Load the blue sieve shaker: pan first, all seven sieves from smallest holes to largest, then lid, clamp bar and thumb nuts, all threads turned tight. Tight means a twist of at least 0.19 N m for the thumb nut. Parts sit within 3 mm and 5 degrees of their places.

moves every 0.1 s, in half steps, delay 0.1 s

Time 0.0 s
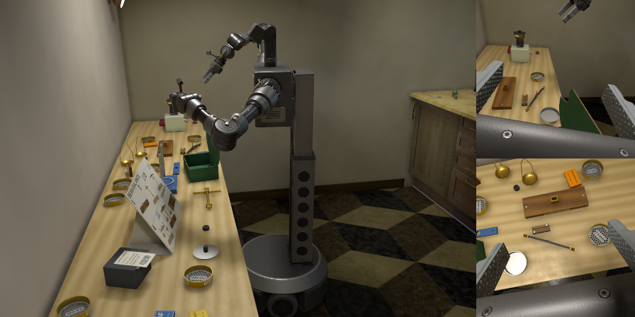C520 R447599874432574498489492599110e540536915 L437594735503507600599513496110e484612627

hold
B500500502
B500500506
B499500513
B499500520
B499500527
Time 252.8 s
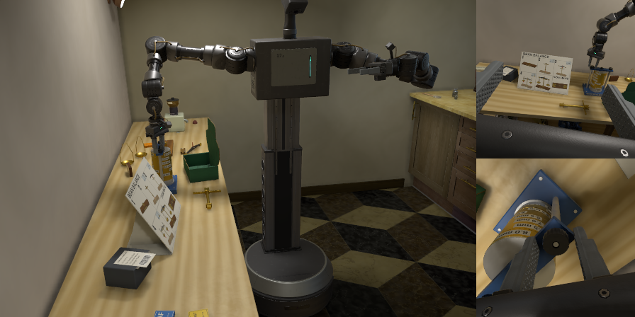C520 R403653703500600500454500411039e404541748 L612560654401507486487513598110e712577719

hold
hold
hold
R500500502500508500500
R500500502500544500500e499506506
R500500502500584500500
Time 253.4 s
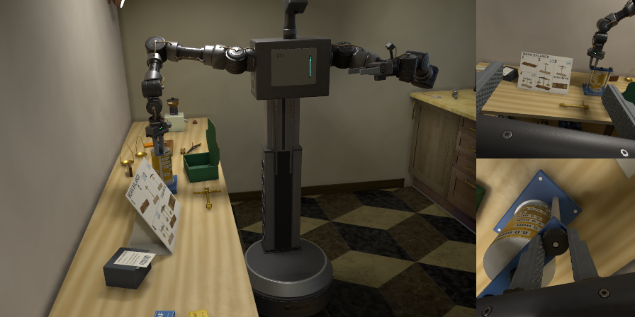C520 R403653703500600500453500412026e404541748 L612560654401507486487513598110e712577719

R500500502500606500500e499512510
R500500502500610500500
R500500502500610500500
R502500502500612500500
R502500502500610500500e501510510
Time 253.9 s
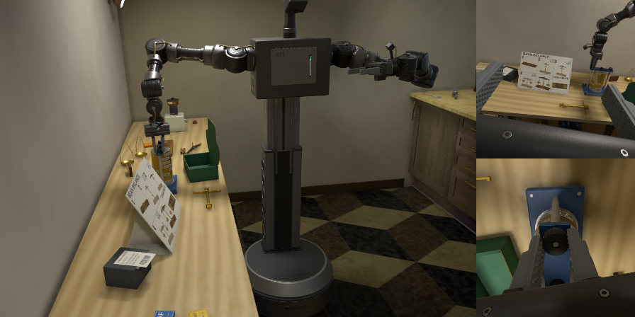C520 R403653703500600500402500479026e403543750 L612560654401507486487513598110e712577719

R502500502500610500500
R502500502498612500500
R502500502498610500500e501508510
R502500502500610498500
R502500502500612498500
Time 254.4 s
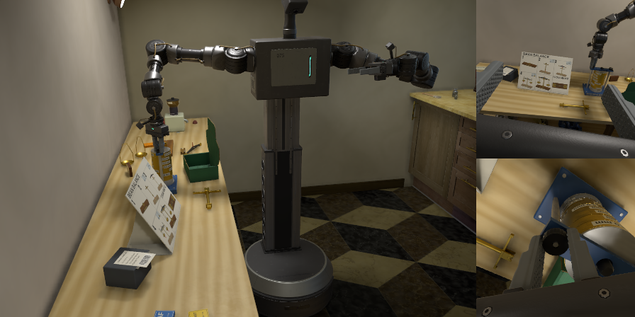C520 R403653703499600500428500569026e403545751 L612560654401507486487513598110e712577719

R502500502498612498500e501512510
R502500500498610498500
R502500500498610498500
R502500500498610500500
R502500500498610500500e501510508
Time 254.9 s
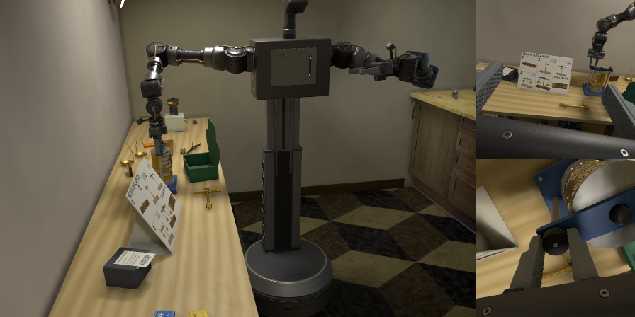C520 R403653703500600500518500598026e403548753 L612560654401507486487513598110e712577719

R502500500498610500500
R502500500498610500500
R502500500498610500500e501510508
R502500500498612500500
R502500500498612500500e501512508
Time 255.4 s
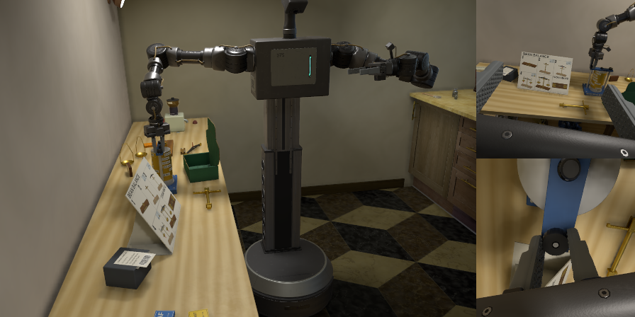C520 R403653703500600500592500540026e403550754 L612560654401507486487513598110e712577719

R502500500498610500500
R502500500498610500500e503512508
R502500500500610500500
R502500500500610498500e501516506
R502500500500496500500 L502500500
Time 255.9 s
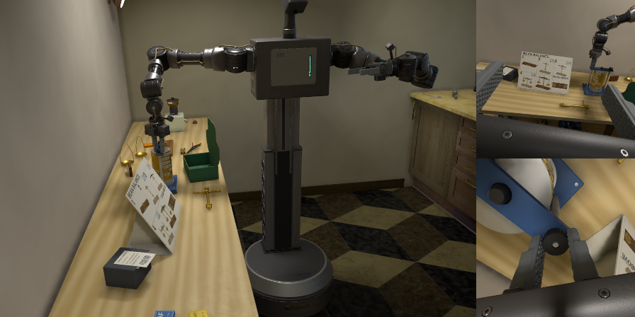C520 R403653703500600500584500446026e404552755 L612560654401507486487513598110e712577719

hold
hold
R500498500
hold
hold
R500498500500500500500
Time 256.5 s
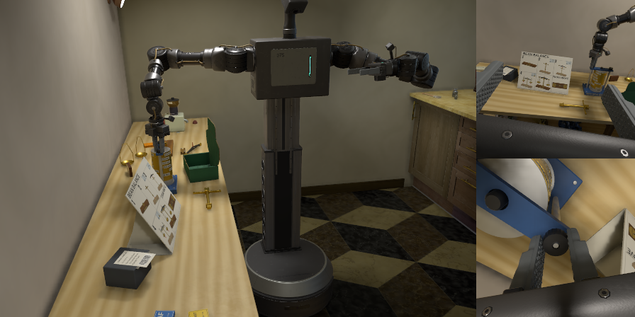C520 R403653703500600500585500447026e404552756 L612560654401507486487513598110e712577719

R500498500500506500500
R500498500500508500500
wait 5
R500496498
hold
hold
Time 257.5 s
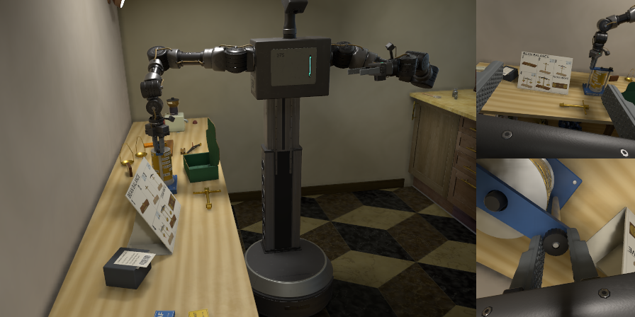C520 R403653703500600500583500445026e404552755 L612560654401507486487513598110e712577719

R500496498500504500514
hold
R500498500500502500500
hold
hold
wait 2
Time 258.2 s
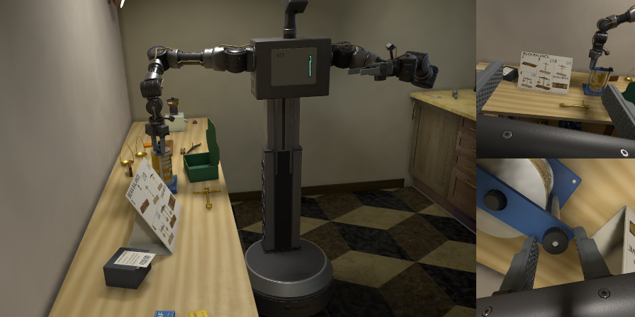C520 R403653703500600500583500444040e404552755 L612560654401507486487513598110e712577719

hold
R502500500
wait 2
R502478500
R510456501
R534438505
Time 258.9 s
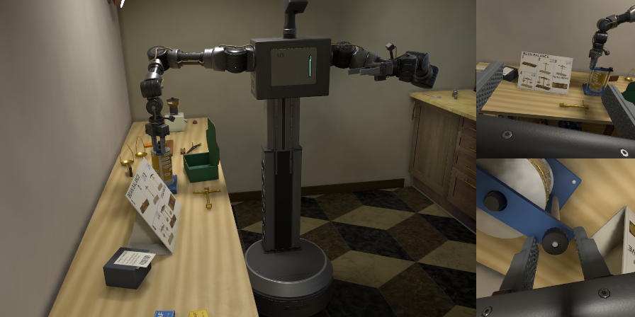C520 R403652703500600500583500444040e404552756 L612560654401507486487513598110e712577719

R561436508e506462513
R579452511e504454501
R585472510
R572486506e498480486
R554496505e499484480
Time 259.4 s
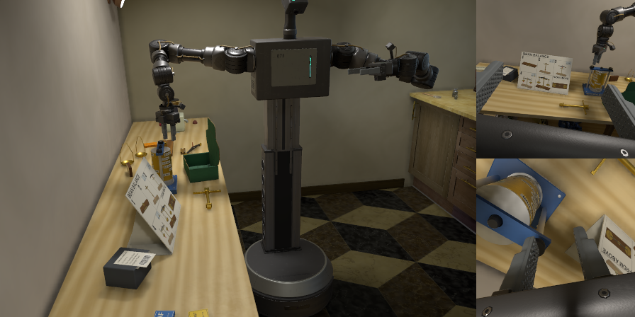C520 R418639705499600500583501444040e405544758 L613560655401507486487513598110e712578719

R530500504e500486484
hold
R502498500
hold
hold
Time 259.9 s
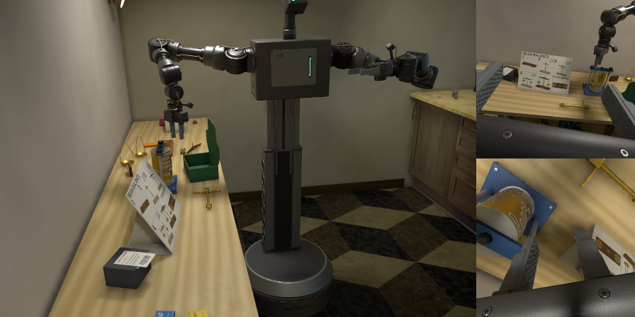C520 R426638706500600500583500444040e405542755 L612560654401507486487513598110e712578719

hold
hold
hold
hold
hold
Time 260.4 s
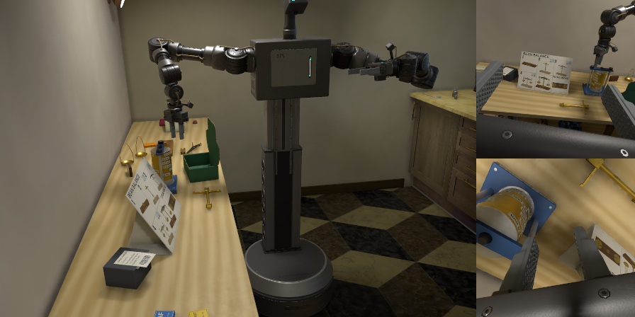C520 R426638705500600500583500444040e405542756 L612560654401507486487513598110e712578719

hold
hold
hold
hold
hold
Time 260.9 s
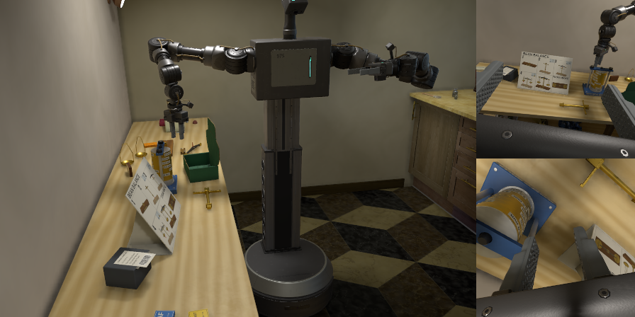C520 R426638706500600500583500444040e405542756 L612560654401507486487513598110e712578719

done
